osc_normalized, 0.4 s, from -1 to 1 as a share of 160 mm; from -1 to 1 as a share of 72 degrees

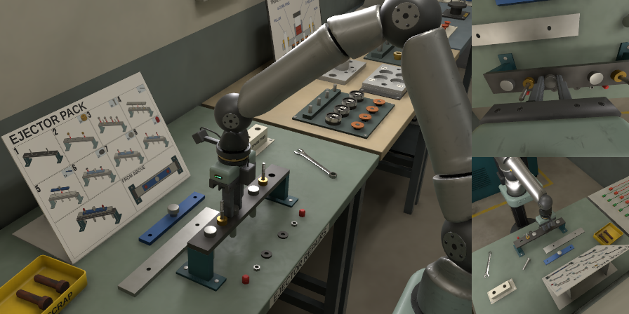R 516 1 100, 0 0 -100, 0 -100 0, 25. Camera 11 841 795, 44 -74 -50, -86 -52 1

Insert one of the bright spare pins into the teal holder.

[-0.001, -0.001, -0.010, 0.000, 0.000, 0.000, 0.33]
